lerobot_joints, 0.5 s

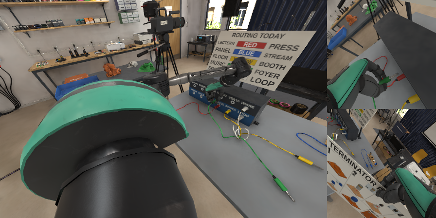R joints 137 45 -123 54 -42 80 141, 582 -330 372, -6 0 -100, 71 70 -4, 0, tips 15 40 125, 21 53 126, 5 51 123, -12 48 122, -27 49 108. L joints 67 64 -57 91 51 -113 122, 488 458 107, 6 -10 -99, 27 -96 12, 9, tips 15 -34 124, 23 -58 125, 7 -59 125, -10 -42 56, -22 -42 51. Torso joints 275. Base. Head 69 37. Camera 72 81 480, 23 74 -63, 93 -36 -9
{"right_j1.pos": 137.0, "right_j2.pos": 44.7, "right_j3.pos": -123.1, "right_j4.pos": 53.9, "right_j5.pos": -42.4, "right_j6.pos": 80.0, "right_j7.pos": 141.5, "right_grip.pos": 0, "right_thumb_x.pos": 15.3, "right_thumb_y.pos": 40.2, "right_thumb_z.pos": 124.5, "right_index_x.pos": 21.0, "right_index_y.pos": 52.8, "right_index_z.pos": 126.1, "right_middle_x.pos": 4.8, "right_middle_y.pos": 51.1, "right_middle_z.pos": 123.0, "right_ring_x.pos": -12.5, "right_ring_y.pos": 48.3, "right_ring_z.pos": 122.0, "right_little_x.pos": -27.2, "right_little_y.pos": 49.5, "right_little_z.pos": 108.4, "left_j1.pos": 66.8, "left_j2.pos": 64.1, "left_j3.pos": -56.8, "left_j4.pos": 91.1, "left_j5.pos": 51.4, "left_j6.pos": -113.3, "left_j7.pos": 121.7, "left_grip.pos": 10, "left_thumb_x.pos": 14.7, "left_thumb_y.pos": -34.3, "left_thumb_z.pos": 124.3, "left_index_x.pos": 23.4, "left_index_y.pos": -58.4, "left_index_z.pos": 125.4, "left_middle_x.pos": 6.6, "left_middle_y.pos": -58.9, "left_middle_z.pos": 125.4, "left_ring_x.pos": -9.9, "left_ring_y.pos": -42.2, "left_ring_z.pos": 56.3, "left_little_x.pos": -21.7, "left_little_y.pos": -41.7, "left_little_z.pos": 51.0, "t1.pos": 275.0, "forward.pos": 0.0, "left.pos": 0.0, "turn_left.pos": 0.0, "pan.pos": 69.0, "tilt.pos": 37.3}

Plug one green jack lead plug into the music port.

{"right_j1.pos": 137.0, "right_j2.pos": 44.6, "right_j3.pos": -123.1, "right_j4.pos": 53.8, "right_j5.pos": -42.4, "right_j6.pos": 80.0, "right_j7.pos": 141.5, "right_grip.pos": 0, "right_thumb_x.pos": 14.4, "right_thumb_y.pos": 73.0, "right_thumb_z.pos": 107.6, "right_index_x.pos": 18.8, "right_index_y.pos": 29.0, "right_index_z.pos": 114.2, "right_middle_x.pos": 4.6, "right_middle_y.pos": 43.3, "right_middle_z.pos": 118.3, "right_ring_x.pos": -11.6, "right_ring_y.pos": 43.9, "right_ring_z.pos": 119.7, "right_little_x.pos": -27.3, "right_little_y.pos": 49.4, "right_little_z.pos": 108.3, "left_j1.pos": 68.6, "left_j2.pos": 60.7, "left_j3.pos": -57.3, "left_j4.pos": 85.5, "left_j5.pos": 48.8, "left_j6.pos": -112.5, "left_j7.pos": 119.1, "left_grip.pos": 0, "left_thumb_x.pos": 17.7, "left_thumb_y.pos": -54.3, "left_thumb_z.pos": 117.3, "left_index_x.pos": 21.6, "left_index_y.pos": -47.6, "left_index_z.pos": 121.6, "left_middle_x.pos": 5.7, "left_middle_y.pos": -48.3, "left_middle_z.pos": 120.7, "left_ring_x.pos": -9.9, "left_ring_y.pos": -43.1, "left_ring_z.pos": 55.3, "left_little_x.pos": -21.3, "left_little_y.pos": -41.7, "left_little_z.pos": 50.9, "t1.pos": 275.1, "forward.pos": 0.0, "left.pos": 0.1, "turn_left.pos": 0.0, "pan.pos": 68.9, "tilt.pos": 37.3}
